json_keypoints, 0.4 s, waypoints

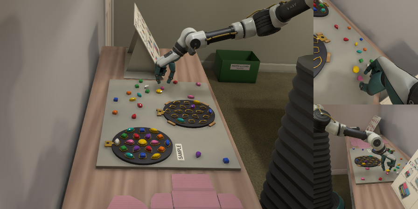R 387 -603 854, 0 0 -100, 99 -17 0, 15, tips 15 25 125, 15 68 125, 6 43 74, -10 40 66, -22 39 60. Base. Camera 951 680 1510, -34 -81 -49, -93 35 6
{"arm": {"points": [386.8, -603.6, 974.0, 369.4, -600.4, 854.0, 404.2, -606.4, 854.0], "thumb": [14.8, 25.3, 124.5], "index": [15.2, 67.8, 125.4], "middle": [6.4, 43.4, 74.0], "ring": [-10.2, 39.9, 66.1], "little": [-21.6, 38.6, 59.9]}, "base": [0.0, 0.0, 0.000]}

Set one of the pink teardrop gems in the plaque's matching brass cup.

{"arm": {"points": [392.1, -598.4, 947.8, 374.7, -595.0, 827.8, 409.3, -601.1, 827.7], "thumb": [14.7, 28.2, 124.5], "index": [15.1, 65.3, 125.4], "middle": [6.4, 43.4, 74.1], "ring": [-10.2, 40.3, 65.6], "little": [-21.3, 38.6, 60.0]}, "base": [-0.4, 0.0, 0.000]}
